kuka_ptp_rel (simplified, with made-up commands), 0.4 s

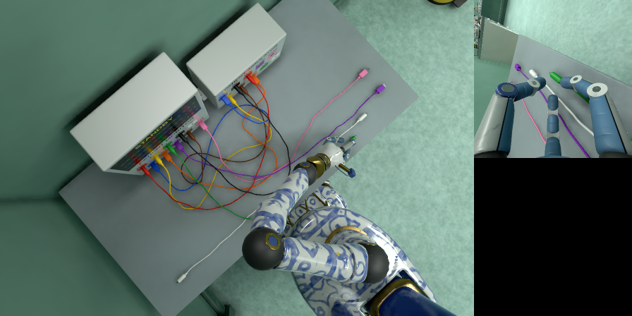R joints -42 60 -55 139 143 -12 140, 310 -246 46, -14 -79 -59, 12 58 -81, 27, tips 0 -21 147, 19 11 147, -19 11 147. Torso joints 563. Base. Camera 454 126 1274, 6 -5 -100, -66 -75 0

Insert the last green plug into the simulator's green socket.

PTP_REL {A1 3.77, A2 4.66, A3 -0.24, A4 -1.23, A5 -0.50, A6 4.69, A7 0.62}
GRIP(26.6)
